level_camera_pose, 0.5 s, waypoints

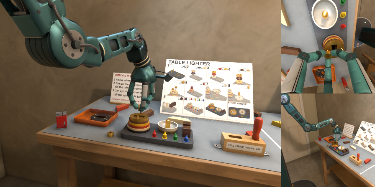R 10 200 621, -4 100 -4, -79 -6 -61, 17, tips 0 -17 152, 14 8 152, -15 8 152. Base. Camera 300, 1 24 97, 100 -4 0
R502550405496600496421494439017t500500500i500500500m500500500 B500500500

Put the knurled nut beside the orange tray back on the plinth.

R502552405494600499400494496002t500507497i492495496m509494496
